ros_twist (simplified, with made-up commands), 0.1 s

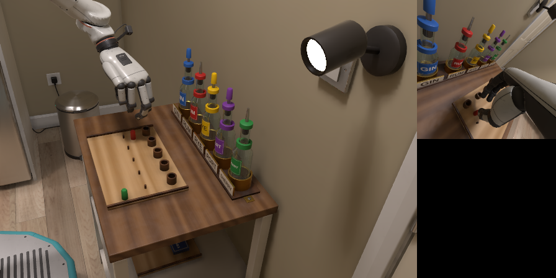R 586 48 110, 0 -2 -100, 45 -89 2, 29, tips 21 42 177, 33 91 178, 9 92 178, -14 57 94, -30 55 85. Base. Camera 364 -945 690, 36 75 -56, 91 -40 5

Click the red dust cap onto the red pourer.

twist: {linear: {x: -0.029, y: -0.013, z: -0.103}, angular: {x: -0.01, y: 0.00, z: -0.05}}
gripper: {position: 0.029}
thumb: {thumb_x: 0.000, thumb_y: 0.000, thumb_z: 0.000}
index: {index_x: 0.000, index_y: 0.000, index_z: 0.000}
middle: {middle_x: 0.000, middle_y: 0.000, middle_z: 0.000}
ring: {ring_x: 0.000, ring_y: 0.000, ring_z: 0.000}
little: {little_x: 0.000, little_y: 0.000, little_z: 0.000}
cmd_vel: {linear: {x: 0.000, y: 0.000}, angular: {z: 0.00}}
